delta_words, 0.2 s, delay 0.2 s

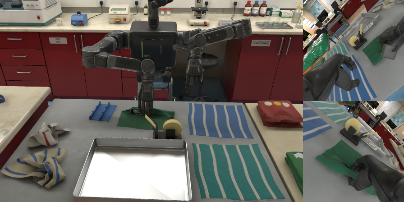R -10 702 1095, 0 100 -1, -6 -1 -100, 27, tips 16 30 123, 21 70 125, 4 74 125, -12 75 121, -28 72 109. L 186 584 1129, 0 100 0, 19 0 98, 34, tips 15 -22 124, 24 -71 126, 6 -71 125, -10 -40 66, -21 -39 59. Base. Camera 1520, 0 51 86, 100 0 0

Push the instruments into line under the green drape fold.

R right 2 away 20 close 1t499500500i500498500m500498500r500500500l500496500 L right 0 open 1t500500500i500501500m500500500r500500500l500500500 B500500500
